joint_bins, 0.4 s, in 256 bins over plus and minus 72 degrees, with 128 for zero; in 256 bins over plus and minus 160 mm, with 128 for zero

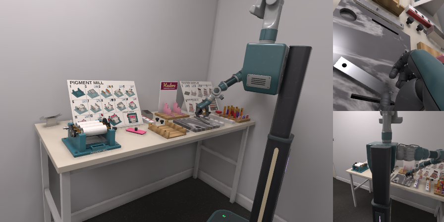R joints 82 68 -121 107 97 -20 -34, 438 -213 840, 0 -1 -100, 51 86 -1, 17, tips 17 24 106, 17 69 108, 6 43 74, -10 40 66, -21 39 60. Torso joints 761. Base. Camera -183 1104 1213, 56 -79 -24, -80 -60 9

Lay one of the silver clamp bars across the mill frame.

124 125 128 124 127 132 128 45 128 128 128 128 128 128 128 128 128 128 128 128 128 128 128 128 128 128 128
